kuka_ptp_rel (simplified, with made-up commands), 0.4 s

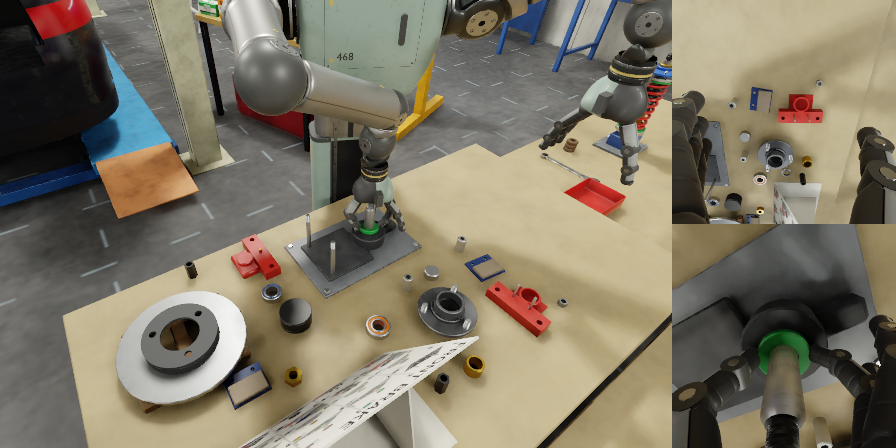R joints 92 0 -119 126 -65 -15 119, 268 -5 57, 0 -1 -100, -7 100 -1, 39, tips 0 -29 144, 23 78 145, 0 28 145, -23 78 145. L joints 154 59 -144 125 -80 25 -13, 413 361 316, 0 2 -100, 91 41 1, 126, tips 0 76 145, 23 -74 147, 0 -74 147, -23 -74 147. Torso joints 798. Base. Camera 968 -192 707, -73 11 -67, 14 99 1

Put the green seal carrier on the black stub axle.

R: PTP_REL {A1 0.28, A2 -0.05, A3 0.34, A4 0.43, A5 -0.25, A6 0.22, A7 0.49}
R: GRIP(43.8)
R: SET_thumb({thumb_x 0.0, thumb_y -17.8, thumb_z 5.1})
R: SET_middle({middle_x 0.0, middle_y 25.6, middle_z 7.1})
L: PTP_REL {A1 0.05, A2 0.04, A3 0.01, A4 0.10, A5 -0.02, A6 -0.01, A7 0.06}
